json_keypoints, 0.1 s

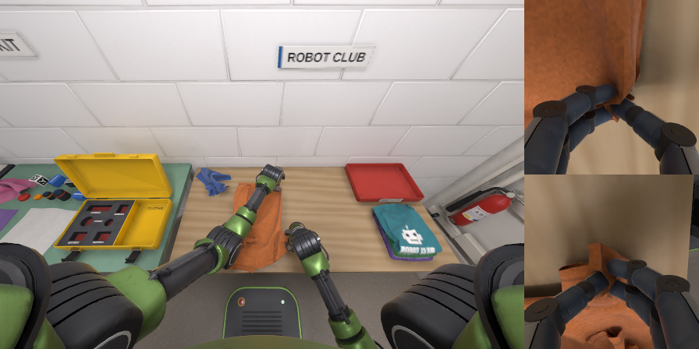R 341 -122 63, 0 11 -99, -99 13 1, 0, tips 0 -10 145, 12 4 146, -12 3 148. L 645 -85 47, 4 -11 -99, 96 -28 7, 0, tips 0 8 146, 12 -5 147, -12 -5 147. Base. Head 0 52. Camera 108 -1 856, 61 0 -79, 0 -100 0
{"right": {"points": [340.7, -134.9, 182.5, 350.9, -123.0, 63.1, 331.1, -120.5, 63.3], "thumb": [0.0, -10.0, 145.3], "index": [11.5, 4.3, 146.4], "middle": [-11.5, 2.6, 147.5]}, "left": {"points": [640.4, -71.9, 165.9, 654.9, -87.5, 47.4, 635.7, -81.9, 46.0], "thumb": [0.0, 7.6, 145.5], "index": [11.5, -5.3, 146.9], "middle": [-11.5, -4.8, 146.9]}, "base": [0.0, 0.0, 0.000], "head": [0.001, 0.908]}

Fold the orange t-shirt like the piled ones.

{"right": {"points": [343.0, -122.5, 215.0, 353.0, -110.6, 95.5, 332.7, -108.0, 95.9], "thumb": [0.0, 7.3, 137.0], "index": [11.5, -8.2, 140.3], "middle": [-11.5, -13.3, 139.2]}, "left": {"points": [641.5, -54.5, 180.4, 658.0, -80.5, 64.0, 638.6, -76.0, 62.0], "thumb": [0.0, -10.8, 136.1], "index": [11.5, 7.7, 139.9], "middle": [-11.5, 9.9, 140.0]}, "base": [0.1, 0.0, 0.000], "head": [0.001, 0.909]}
